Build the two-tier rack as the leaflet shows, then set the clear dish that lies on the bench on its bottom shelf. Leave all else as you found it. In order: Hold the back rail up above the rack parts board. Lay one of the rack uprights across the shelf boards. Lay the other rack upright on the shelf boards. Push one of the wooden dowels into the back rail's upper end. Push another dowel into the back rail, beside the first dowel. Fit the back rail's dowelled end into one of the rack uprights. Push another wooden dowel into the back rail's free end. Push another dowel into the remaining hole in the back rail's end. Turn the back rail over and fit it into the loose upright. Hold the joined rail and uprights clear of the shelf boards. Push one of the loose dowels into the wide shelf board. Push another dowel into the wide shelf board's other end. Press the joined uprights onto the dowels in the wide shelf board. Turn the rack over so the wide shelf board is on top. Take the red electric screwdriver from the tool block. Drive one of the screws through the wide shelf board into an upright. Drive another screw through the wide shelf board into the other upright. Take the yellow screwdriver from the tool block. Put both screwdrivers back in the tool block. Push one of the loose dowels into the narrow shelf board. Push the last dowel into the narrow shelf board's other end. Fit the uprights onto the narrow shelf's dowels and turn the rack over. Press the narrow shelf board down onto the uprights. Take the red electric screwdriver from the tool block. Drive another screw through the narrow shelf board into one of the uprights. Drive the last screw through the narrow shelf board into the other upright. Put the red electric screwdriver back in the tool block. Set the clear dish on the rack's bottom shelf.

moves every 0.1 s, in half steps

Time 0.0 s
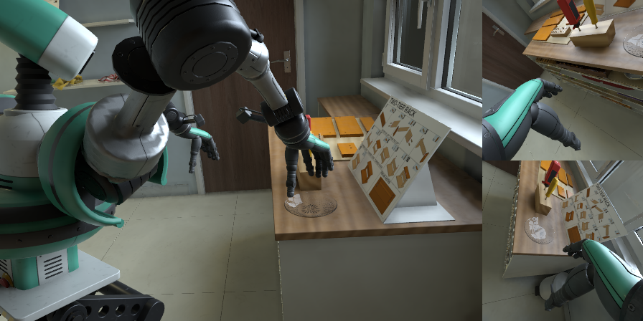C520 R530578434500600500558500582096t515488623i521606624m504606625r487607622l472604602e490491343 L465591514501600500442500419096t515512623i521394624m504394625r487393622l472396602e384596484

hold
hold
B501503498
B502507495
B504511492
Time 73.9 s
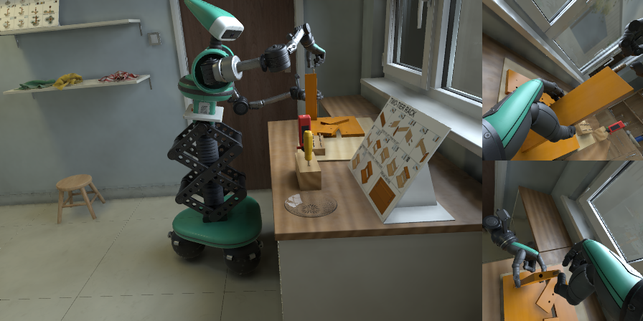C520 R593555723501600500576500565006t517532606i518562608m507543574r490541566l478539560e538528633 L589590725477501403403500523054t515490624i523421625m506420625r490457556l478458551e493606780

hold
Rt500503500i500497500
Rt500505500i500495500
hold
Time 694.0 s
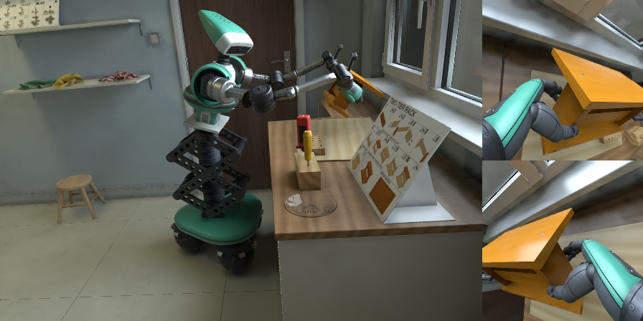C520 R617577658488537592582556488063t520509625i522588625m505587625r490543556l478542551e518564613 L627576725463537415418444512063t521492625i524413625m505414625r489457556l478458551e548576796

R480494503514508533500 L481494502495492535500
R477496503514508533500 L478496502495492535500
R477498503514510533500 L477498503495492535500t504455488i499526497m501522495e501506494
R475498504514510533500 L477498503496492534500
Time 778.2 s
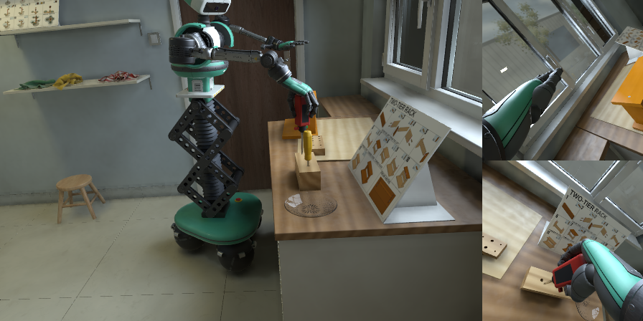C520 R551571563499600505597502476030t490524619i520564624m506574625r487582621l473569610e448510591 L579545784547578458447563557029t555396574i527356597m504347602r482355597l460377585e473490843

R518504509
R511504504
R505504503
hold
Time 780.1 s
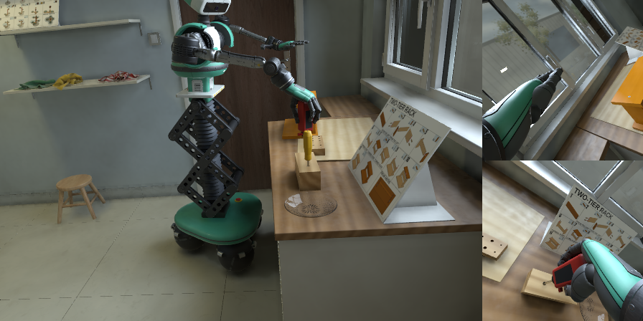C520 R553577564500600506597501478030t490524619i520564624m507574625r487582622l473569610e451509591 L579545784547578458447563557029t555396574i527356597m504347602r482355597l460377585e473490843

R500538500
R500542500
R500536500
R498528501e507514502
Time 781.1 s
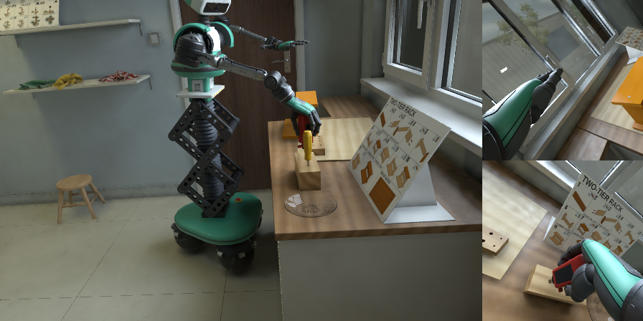C520 R553588564500600506597501477030t489524619i521563624m507574625r487582622l473569610e454512591 L579544784547578458447563557029t555396574i527356597m504347602r482355597l460377585e473490843

R500502500
R500506500
R500506500
R500504500
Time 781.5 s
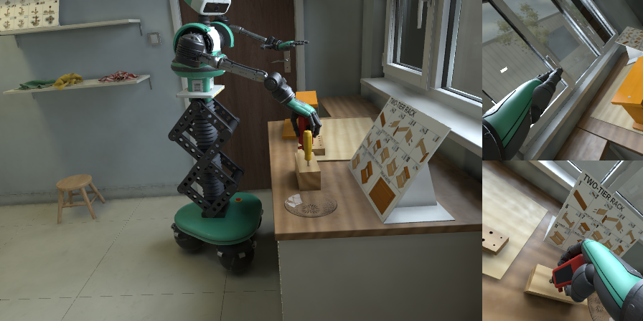C520 R553590564500600506597501478030t489524619i520563624m507574625r487582622l473569610e455512591 L579545784547578458447563557029t555396574i527356597m504347602r482355597l460377585e473490843

R500504500
R500504500
R500504500
R500498500
hold
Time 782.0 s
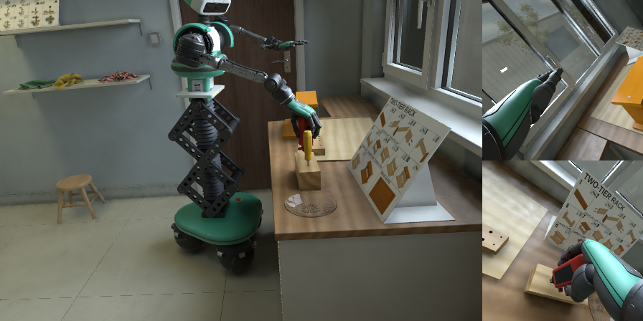C520 R553590564500600506597501477030t489524619i521563624m507574625r487582622l473569610e455512591 L579545784547578458447563557029t555396574i527356597m504347602r482355597l460377585e473490843

Rt520544484r501492499
hold
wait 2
R500500500t513531493i500487495m499489497r501495500
Rt503508499i500497499m500497499r500499500
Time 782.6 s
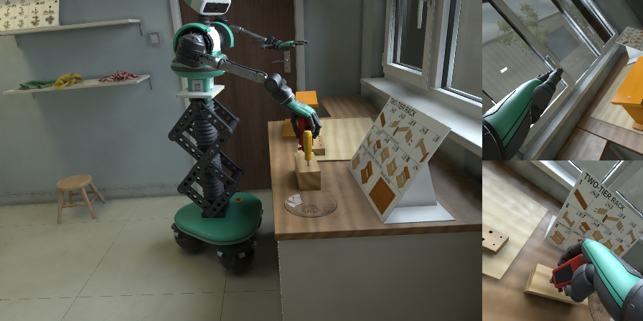C520 R553590564500600506597501477030t490523619i521563624m507573625r487581622l473569610e455512591 L579545784547578458447563557029t555396574i527356597m504347602r482355597l460377585e473490843

Rt500499500i500501500m500501500r500501500l500501500
Ri499502500m500502500r500502500l500502500
Rt500499500i499502500m500502500r500502500l500503500
Rt500499500i500502500m500502500r500503500l500503500
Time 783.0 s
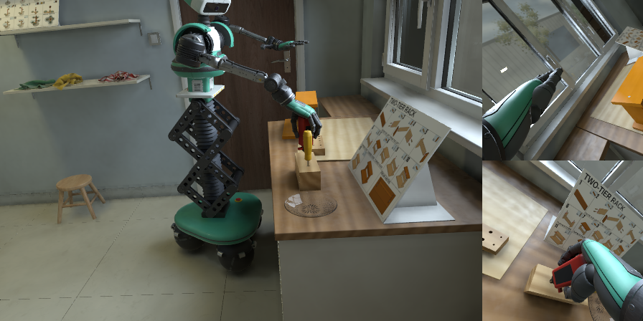C520 R553590564500600506597501478036t489520619i520566624m507576625r487584622l473571610e455512591 L579545784547578458447563557029t555396574i527356597m504347602r482355597l460377585e473490843

Rt507493501i500508500m499507500r500507500l500508500
Rt515488503i500515501m498514500r501513499l500513500
Rt518486504i500518501m498520499r501518499l500516499
Rt515488503i500516501m497520499r501521498l500514498
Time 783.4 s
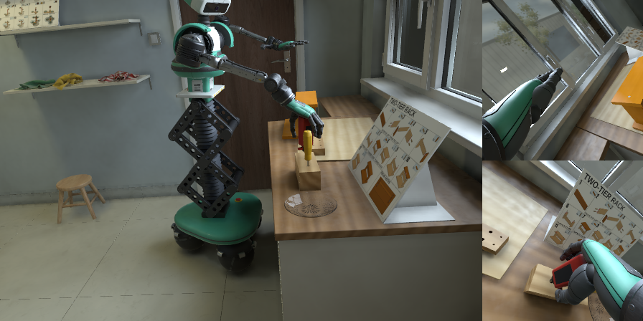C520 R553590564500600506597501477067t506507623i521584625m505594625r487601621l472588609e455512591 L579545784547578458447563557029t555396574i527356597m504347602r482355597l460377585e473490843

Rt510493502m499508500r501513498
Rt506498501m499499501r500501500
R500494500m500494501r500495501
R500480500t502501500m500494500
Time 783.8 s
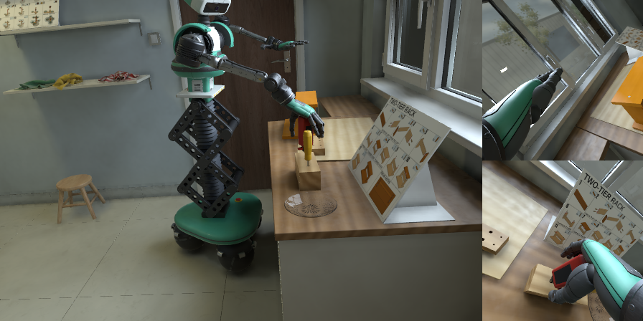C520 R553589564500600506597501477075t514503624i521590626m504596626r488606621l472593608e455512591 L579545784547578458447563557029t555396574i527356597m504347602r482355597l460377585e473490843

R500464500m500495500r500497501
R500450500t501500500m500496500r500497501
R500440500r500496500
R500432500r500496500
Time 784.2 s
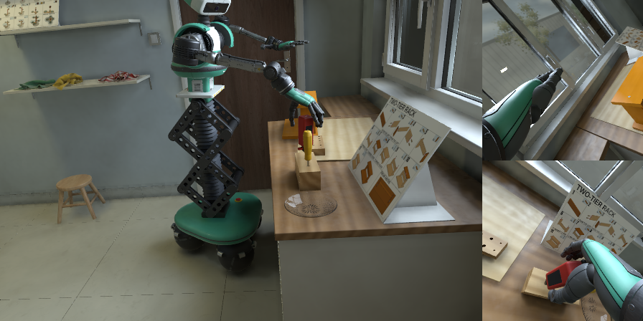C520 R553578564500600505597501477073t515503624i521590626m504591625r488601621l472593608e452511591 L579545784547578458447563557029t555396574i527356597m504347602r482355597l460377585e473490843

R498430501r500496500
R498430501r500496500
R500434500r500496500
R500440500r499496500
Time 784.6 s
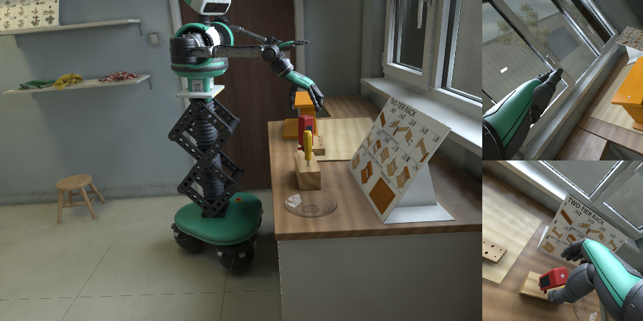C520 R553564564501600505597501477073t515503624i521590626m504591625r488596621l472593608e449510591 L579545784547578458447563557029t555396574i527356597m504347602r482355597l460377585e473490843

R500450500r499496500
R500472500r500496500
hold
Rr500498500
hold
R500502500500498500500i500501500r500497500l500498501
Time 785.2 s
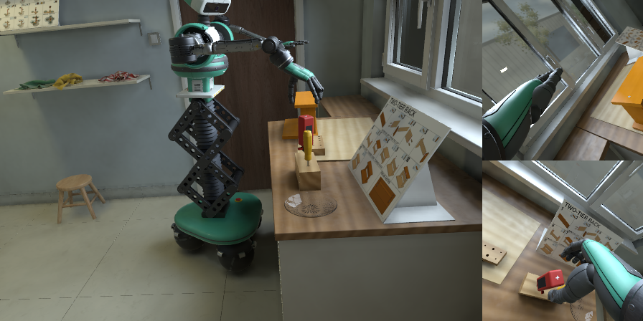C520 R553559564500600505597501477073t515503624i521590626m504591625r487591621l472593608e449509591 L579545784547578458447563557029t555396574i527356597m504347602r482355597l460377585e473490843

R500504500500488500500t500505500i500498500m500499500r500498500
R500508497499480498500t500502500i500498500m500498500
R499510496497472500500t500506500i500498500
R499512496497468500500t500499500
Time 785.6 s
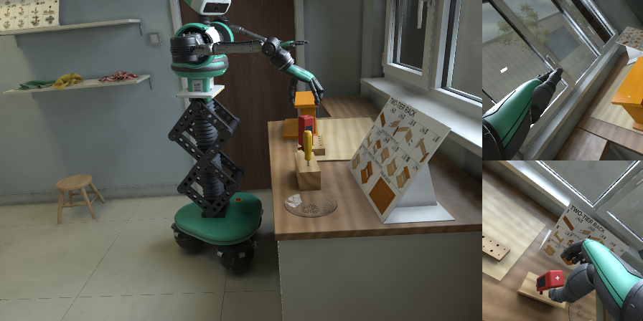C520 R553561563500600504600501491068t515506625i521588626m504589626r487590621l472591609e450509591 L579545784547578458447563557029t555396574i527356597m504347602r482355597l460377585e473490843

R499514496496466498500
R499514496496466498500
R498514494497466500500
R498514494497466500500
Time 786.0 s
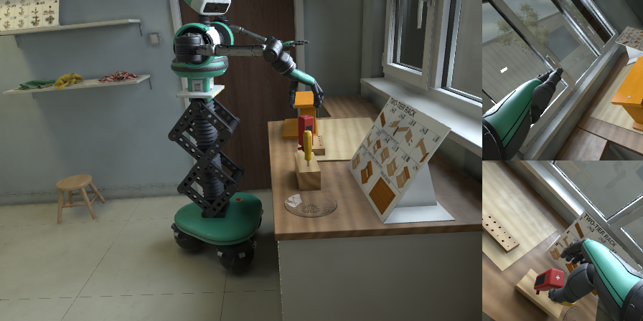C520 R553564562500600502599500516069t515505625i521588626m504589626r487590621l472591609e454509591 L579544784547578458447563557029t555396574i527356597m504347602r482355597l460377585e473490843

R499518496497466500500
R499528496497470500500e527496504
R497550497499482498500
R499566498499492498500
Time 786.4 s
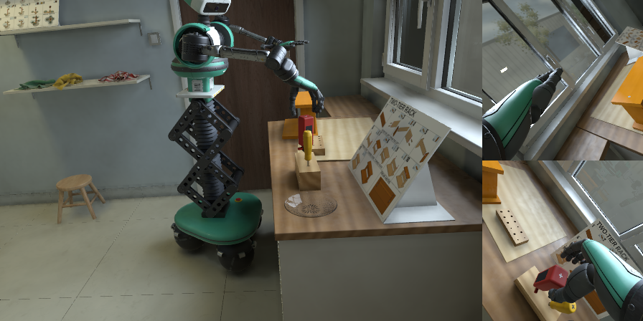C520 R553570562500600500593500536069t515505624i521588626m504589626r487590621l472591609e460509591 L579544784547578458447563557029t555396574i527356597m504347602r482355597l460377585e473490843

R499572498
R500562500
R500554500
R500544500
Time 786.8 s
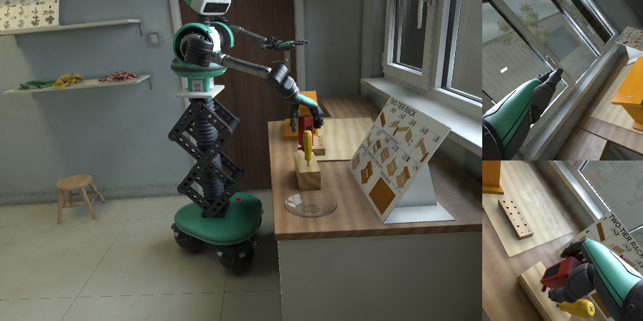C520 R552584561500600500593500537069t515505624i521588626m504589626r487590621l472591609e463513592 L579545784547578458447563557029t555396574i527356597m504347602r482355597l460377585e473490843

R500536500
R500528500
hold
R500504500
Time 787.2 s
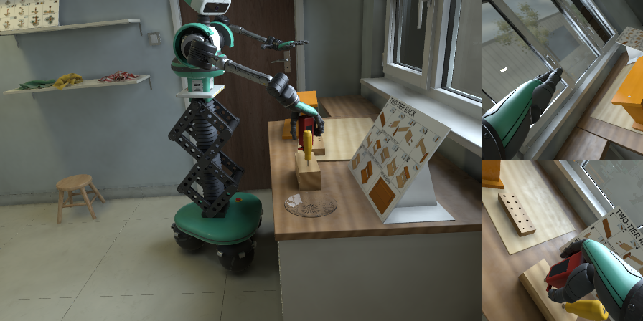C520 R553590561500600500593500537069t515505624i521588626m504589626r487590621l472591609e465515592 L579545784547578458447563557029t555396574i527356597m504347602r482355597l460377585e473490843

Rm500499500r500499500l500499500
Ri500495500m500493500r500493500l500493501
Ri500489500m500488500r500488500l500488500
Ri500489500m500488500r500488500l500488500
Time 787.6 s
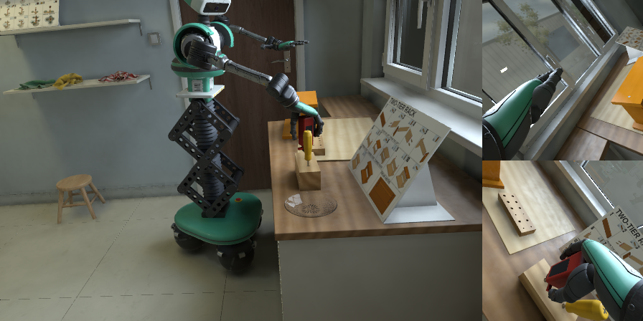C520 R552590561500600500593500537060t515505624i521580626m504580626r487580621l472580609e465515592 L579545784547578458447563557029t555396574i527356597m504347602r482355597l460377585e473490843

Ri500489500m500488500r500488500l500490500
Rt500503500i500501500m500501500r500496500l500498500
Rt500508500i500501499m500503499
Rt500508500i500501499m500503499
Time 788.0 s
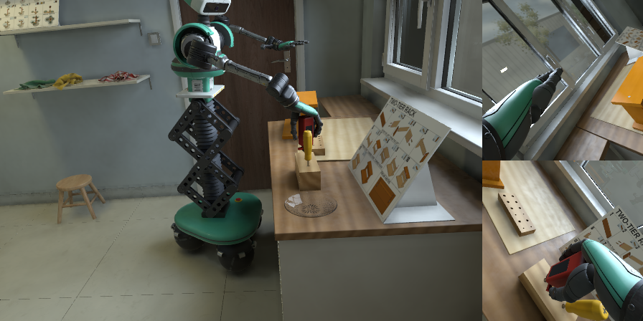C520 R552590561500600500593500537052t515510625i521577625m504577625r487574622l472576609e465515592 L579545784547578458447563557029t555396574i527356597m504347602r482355597l460377585e473490843

Rt500510499i500495499m500497499r500497500l500497500
R500498500500506500500t500508500i500495500m500495500r500495500l500495500
R501498502500516500500t500507499i500494500m500494500r500494500l500494500
R498500501501526502500t500507499i500494500m500494500r500498500l500495500
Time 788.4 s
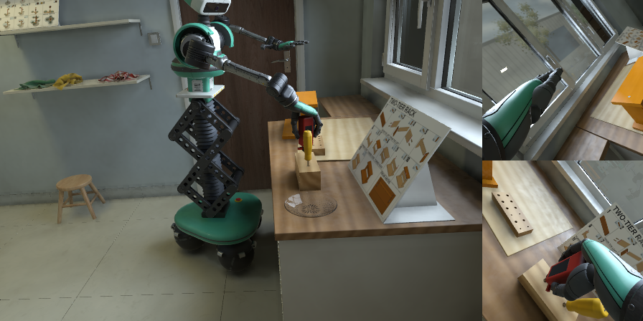C520 R553590562501600500596499529040t515518624i521572625m504572625r487571622l472571609e463514592 L579545784547578458447563557029t555396574i527356597m504347602r482355597l460377585e473490843

R498500501501532502500t500509499i500493499m500494500r500498499l500496500
R498500501500536503500t501510499i500492499m500494499r501497499l500497500
R498500501498536501500t501511499i500491499m500493499l500497500
R498500501500532500500t501512498i500490498
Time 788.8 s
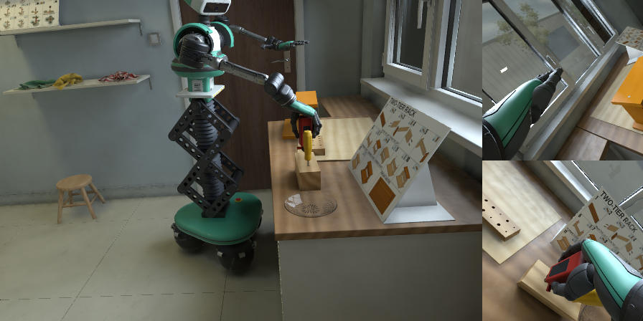C520 R553590562501600500600499504038t515519624i521571626m504571626r488572622l472566609e458513591 L579545784547578458447563557029t555396574i527356597m504347602r482355597l460377585e473490843

R498500501501526502500i500491498r500497499
R498500501501518502500t500505499i500496499m500497499r500499500l500501500e496490498
Rt500499500i500501500m500501500r500501500
Rt500499500i500501500r500501500l500502500
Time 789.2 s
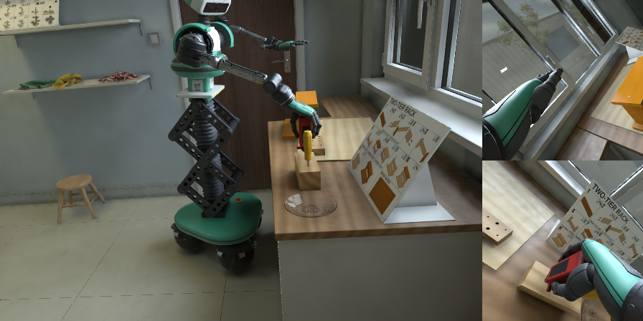C520 R553590562501600500600499494041t515517624i521573626m504573626r487573622l472567609e456512591 L579545784547578458447563557029t555396574i527356597m504347602r482355597l460377585e473490843

Rt500498500i500502500m500502500r500502500l500503500
Rt500498500i500502500m500502500r500502500l500503500
Rt500496500i500504500m500504500r500504500l500505500
Rt500490500i500510500m500511499r500510500l501512500
Rt500487500i500514500m500514499r500515500l499521499
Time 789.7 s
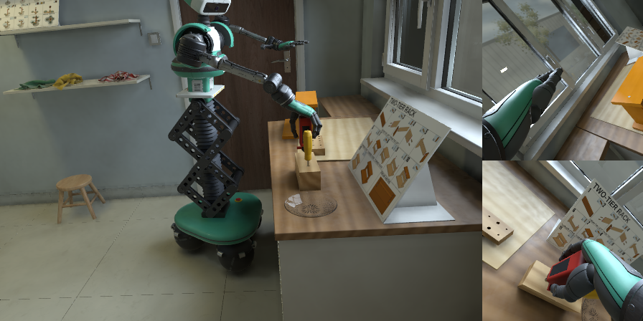C520 R553590562500600500600500494051t515512624i521578626m504579626r487579622l472574610e456512591 L579545784547578458447563557029t555396574i527356597m504347602r482355597l460377585e473490843

Ri500512499m500512499r500513500l500518499
Ri500507500
Rt501499500i500503500
hold
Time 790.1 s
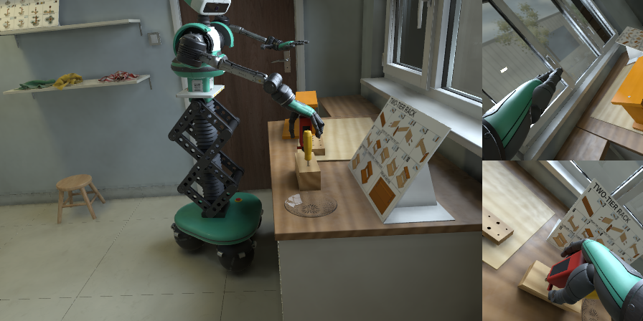C520 R553590562500600500600500494073t515503624i521591625m504590625r487591622l472591609e456512591 L579545784547578458447563557029t555396574i527356597m504347602r482355597l460377585e473490843

hold
Rl500502499
R498488501
R497472500
R499456498
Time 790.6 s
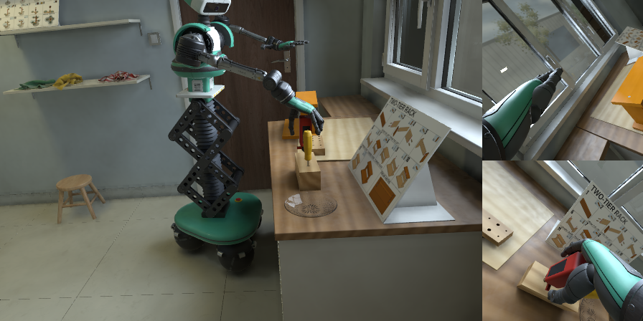C520 R552586562500600500600500494073t515503624i521591625m504591625r487591622l473590609e455511591 L579545784547578458447563557029t555396574i527356597m504347602r482355597l460377585e473490843

R500446500
R500436500
R501428502
R500428500
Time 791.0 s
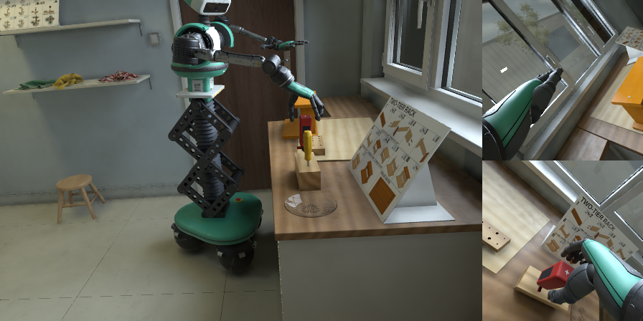C520 R553572562500600500600500494073t515503624i521591625m504591625r487591622l473590609e451510591 L579545784547578458447563557029t555396574i527356597m504347602r482355597l460377585e473490843

R498432501
R498438501
R500442500
R500462500
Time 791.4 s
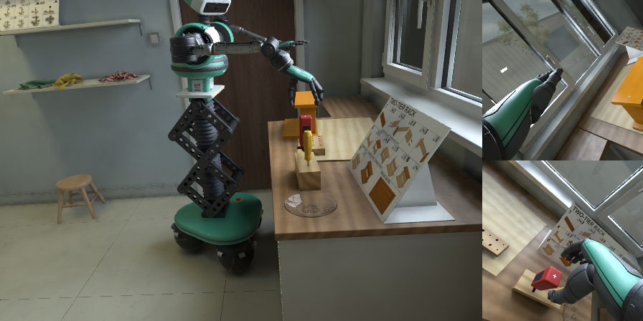C520 R552560562501600500600499494073t515503624i521591625m504591625r487591622l473590609e449509591 L579545784547578458447563557029t555396574i527356597m504347602r482355597l460377585e473490843

R500484500
hold
R502500499
hold
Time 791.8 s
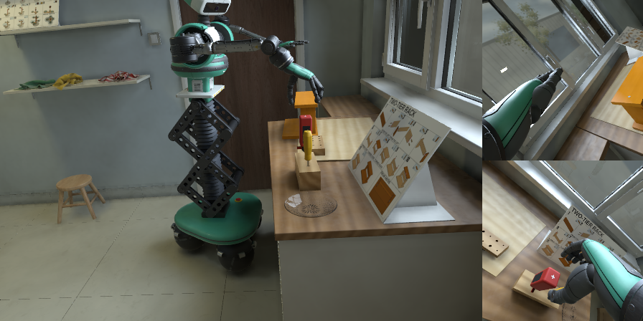C520 R553559562500600500600500494073t515503624i521591625m504591625r487591622l473590609e450509591 L579545784547578458447563557029t555396574i527356597m504347602r482355597l460377585e473490843

hold
R492504519499502506500
R482512545499502511500
R473518568498502517500
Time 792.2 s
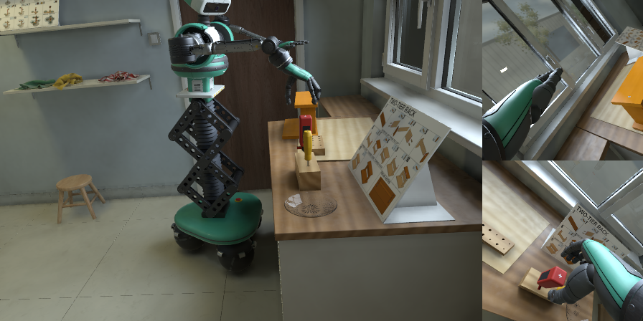C520 R550561568495600499600505493073t515503624i521591625m504591625r487591622l473590609e448509591 L579545784547578458447563557029t555396574i527356597m504347602r482355597l460377585e473490843

R466522582499504521500
R460526594499506524500
R459528602497506525500
R460530609499504527500
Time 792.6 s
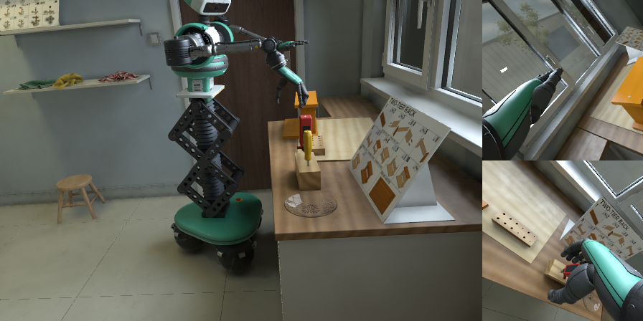C520 R541566588478598498597522488073t515503624i521591625m504591625r487591622l473589609e444511591 L579544784547578458447563557029t555396574i527356597m504347602r482355597l460377585e473490843

R459532612499504527500
R477532606495492509500
R506530593492478486500
R529528574491468469500
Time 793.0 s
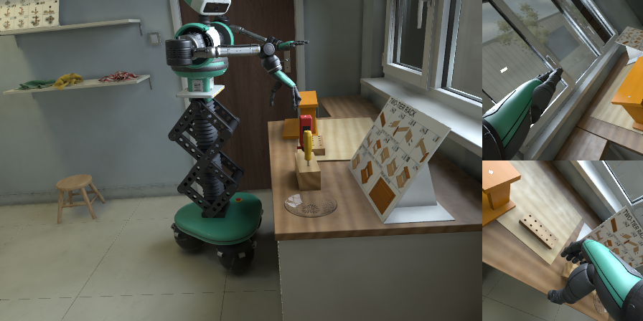C520 R539573609478597491598522496073t515503624i521591625m504591625r487591622l473589609e444511591 L579545784547578458447563557029t555396574i527356597m504347602r482355597l460377585e473490843

R541524557490462459500
R548522546492460455500
R549520542492460452500
R549522542491460451500
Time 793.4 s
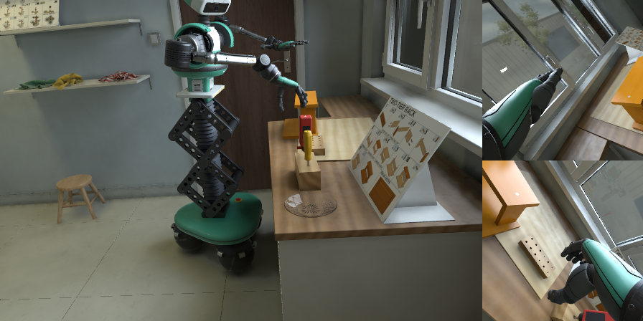C520 R550578619514597483597490524073t515503624i521591625m504591625r487591622l473589609e444512591 L579545784547578458447563557029t555396574i527356597m504347602r482355597l460377585e473490843

R548522541491460451500
R542520536493464459500
R531516526493472469500
R526514520494478474500
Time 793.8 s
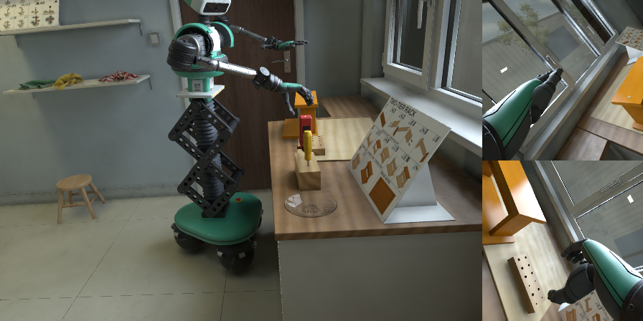C520 R560581626543589484583468546073t515503624i521591625m504591625r487591622l473589609e447513591 L579545784547578458447563557029t555396574i527356597m504347602r482355597l460377585e473490843

R525514518496480475500
R518512516498486478500
R507512515499494480500
R503510513502498480500
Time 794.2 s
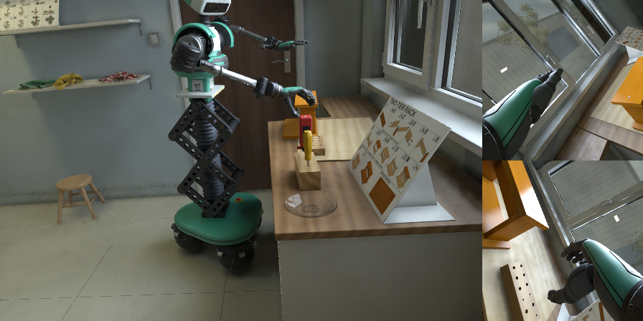C520 R563584630557581487573457553073t515503624i521591625m504591625r487591622l473589609e450516591 L579545784547578458447563557029t555396574i527356597m504347602r482355597l460377585e473490843

R503508516504498479500
R503508516504498479500
R485508517511514478500
R463508514521534478500
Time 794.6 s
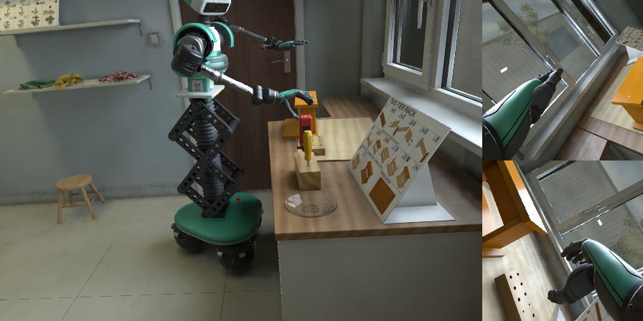C520 R562585633568572488568443545073t515503624i521591625m504591625r487591622l473589609e451519591 L579545784547578458447563557029t555396574i527356597m504347602r482355597l460377585e473490843

R446508510526546479500
R442508508528548480500
R448508509529546482500e507532505
R452508508526542484500
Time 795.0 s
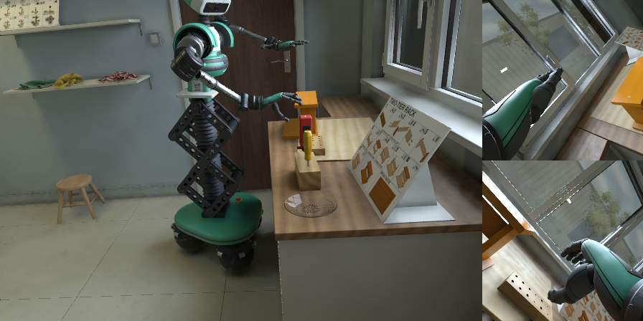C520 R551586635573565479568427508073t515503624i521591625m504591625r487591622l473589609e451523592 L579544784547578458447563557029t555396574i527356597m504347602r482355597l460377585e473490843

R455508505523540487500
R459506507520536487500
R464508506518532488500
R468506505517530489500
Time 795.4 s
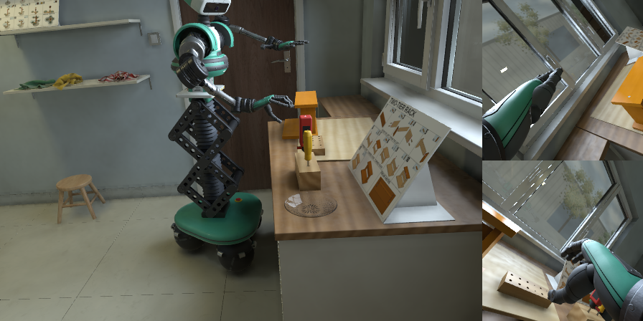C520 R542588636573562470559422481073t515503624i521591625m504591625r487591622l473589609e454530594 L579545784547578458447563557029t555396574i527356597m504347602r482355597l460377585e473490843

R480504503511520494500
R491502502
hold
hold
hold
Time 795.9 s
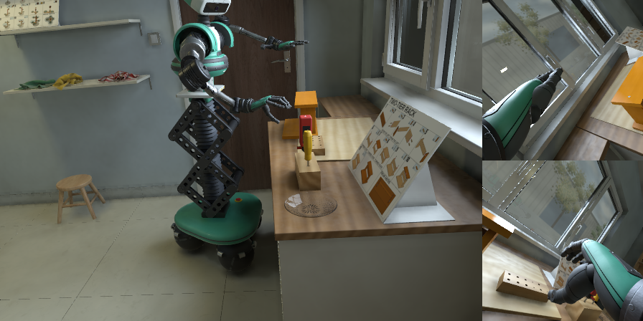C520 R540588636572562468556421475073t515503624i521591625m504591625r487591622l473589609e456533595 L579545784547578458447563557029t555396574i527356597m504347602r482355597l460377585e473490843

B500496500
B500490500
B500484500
B499478500
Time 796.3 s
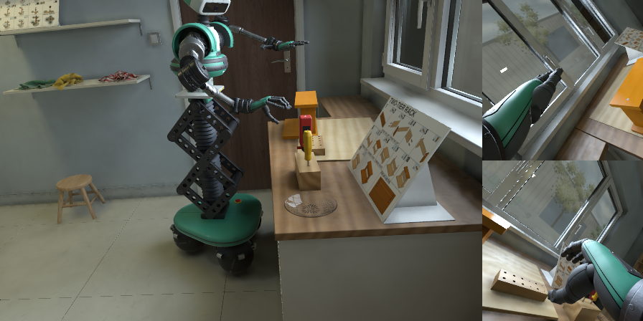C520 R540588632572562467556421475073t515503624i521591625m504591625r487591622l473589609e455533591 L578545780547577458447563557029t555396574i527356597m504347602r482355597l460377585e472490840

B499472500
B499467500
B499462500
B499457500
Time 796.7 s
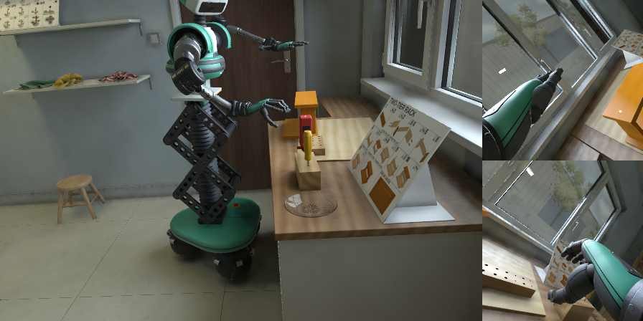C520 R537588617572562467556421475073t515503624i521591625m504591625r487591622l473589609e452533578 L575545766547577458447563557029t555396574i527356597m504347602r482355597l460377585e469490826

B499453500
B499449499
B499445499
B499442500
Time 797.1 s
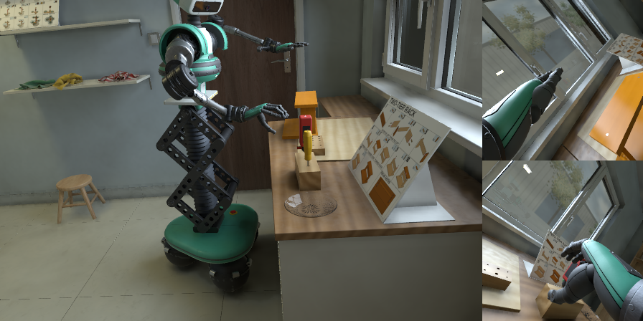C520 R532588595572562467556421475073t515503624i521591625m504591625r487591622l473589609e448533556 L571545743547577458447563557029t555396574i527356597m504347602r482355597l460377585e466490805

B499440500
B499439500
B499437500
B498437500
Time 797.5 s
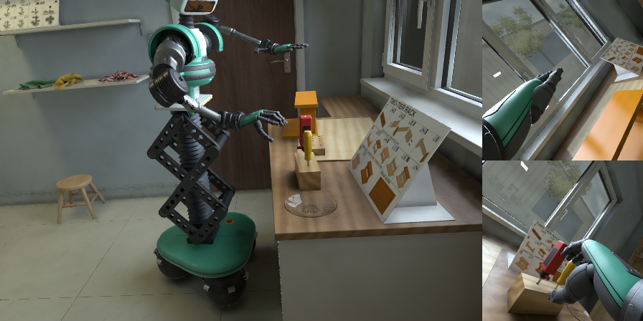C520 R527588569572562467556421475073t515503624i521591625m504591625r487591622l473589609e443533531 L566545717547578458447563557029t555396574i527356597m504347602r482355597l460377585e461490780

B498437499
B499438499
B499439500
B499442500
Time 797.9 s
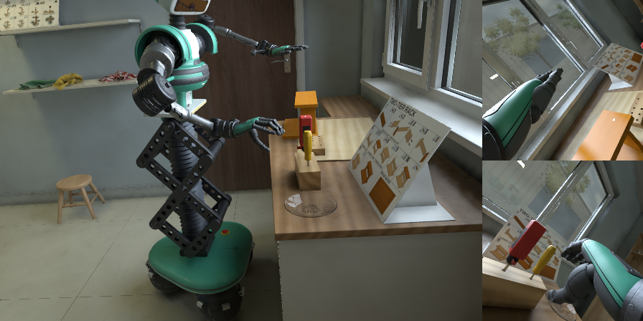C520 R522588543572562467556421474073t515503624i521591625m504591625r487591622l473589609e438533505 L561545691547578458447563557029t555396574i527356597m504347602r482355597l460377585e456490754

B499444500
B499447500
B498451500
B499455500
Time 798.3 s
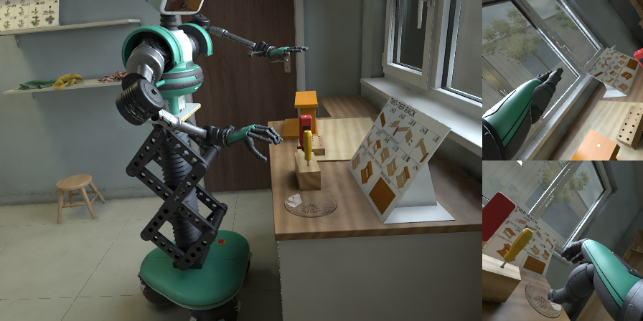C520 R518588521572562468556421474073t515503624i521591625m504591625r487591622l473589609e433533483 L557544669547578458447563557029t555396574i527356597m504347602r482355597l460377585e451490731

B499459500
B499465500
B499471499
B500476499
